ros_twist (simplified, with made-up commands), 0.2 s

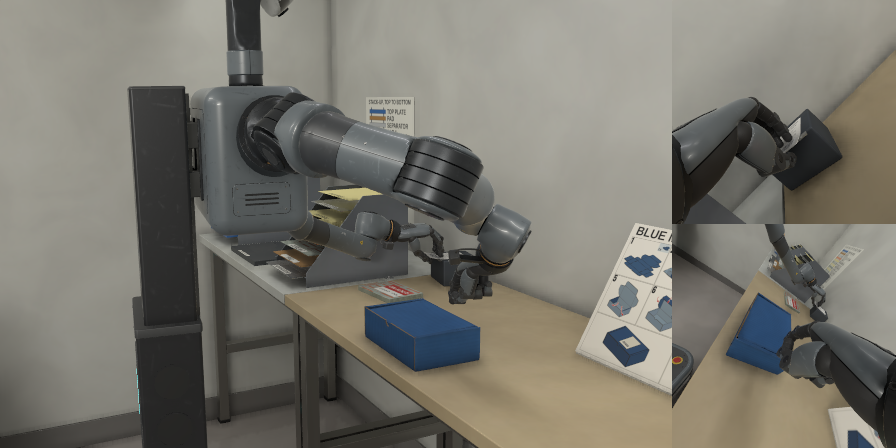R 441 -117 933, 2 13 -99, 13 98 13, 0, tips 35 77 94, 30 110 121, 6 40 65, -13 38 59. L 671 552 882, 58 10 -81, -82 9 -57, 16, tips 17 -29 123, 25 -62 125, 6 -62 125, -14 -63 121. Base. Camera -170 -1299 1344, 28 94 -18, 96 -29 -2

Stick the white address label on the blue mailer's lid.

right_twist: {linear: {x: 0.000, y: 0.000, z: 0.000}, angular: {x: 0.00, y: 0.00, z: 0.00}}
right_gripper: {position: 0.000}
right_thumb: {thumb_x: 0.000, thumb_y: 0.000, thumb_z: 0.000}
right_index: {index_x: 0.000, index_y: 0.000, index_z: 0.000}
right_middle: {middle_x: 0.000, middle_y: 0.000, middle_z: 0.000}
right_ring: {ring_x: 0.000, ring_y: 0.000, ring_z: 0.000}
left_twist: {linear: {x: 0.000, y: 0.001, z: 0.008}, angular: {x: 0.00, y: 0.00, z: 0.00}}
left_gripper: {position: 0.008}
left_thumb: {thumb_x: 0.000, thumb_y: -0.012, thumb_z: 0.000}
left_index: {index_x: -0.006, index_y: 0.014, index_z: 0.000}
left_middle: {middle_x: 0.000, middle_y: 0.020, middle_z: 0.001}
left_ring: {ring_x: 0.001, ring_y: 0.015, ring_z: 0.000}
cmd_vel: {linear: {x: 0.000, y: 0.000}, angular: {z: 0.00}}
